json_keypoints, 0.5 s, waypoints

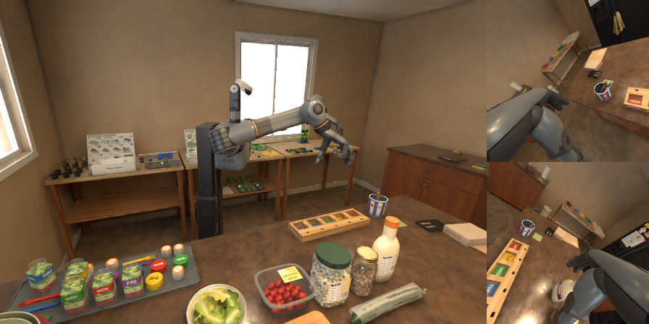R 531 -364 411, 0 -9 -100, 99 16 -1, 96, tips 17 -13 122, 29 106 123, 6 107 125, -13 40 67. L 600 172 409, 0 0 -100, -100 0 0, 96, tips 17 13 122, 29 -106 123, 6 -107 125, -18 -107 121. Base. Camera 345 -1300 701, -18 93 -32, 98 19 1
{"right": {"points": [530.9, -352.6, 530.4, 473.9, -373.0, 411.6, 588.4, -354.4, 410.2], "thumb": [16.8, -13.0, 121.8], "index": [29.1, 106.0, 123.5], "middle": [5.6, 107.0, 124.6], "ring": [-13.1, 40.2, 67.1]}, "left": {"points": [599.5, 172.5, 528.9, 541.5, 172.4, 408.9, 657.5, 172.4, 408.9], "thumb": [16.9, 12.7, 122.0], "index": [29.1, -106.0, 123.5], "middle": [5.6, -106.9, 124.6], "ring": [-18.0, -107.0, 121.0]}, "base": [0.0, 0.0, 0.000]}

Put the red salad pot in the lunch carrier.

{"right": {"points": [512.4, -493.5, 486.2, 448.1, -502.0, 369.8, 563.5, -492.0, 363.1], "thumb": [16.8, -12.7, 121.9], "ring": [-13.3, 39.7, 67.7]}, "left": {"points": [599.6, 171.7, 529.2, 541.6, 171.6, 409.2, 657.6, 171.6, 409.2]}}
